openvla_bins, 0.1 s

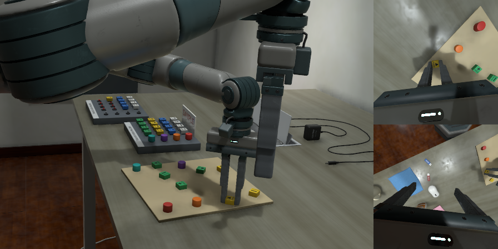R 120 40 717, -5 95 31, 21 -29 93, 128. L 105 176 1145, -5 95 30, -96 -13 23, 21. Base. Camera 534, 5 -95 -31

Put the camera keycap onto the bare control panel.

128 128 128 128 128 128 255 128 123 126 128 128 128 0 128 128 128
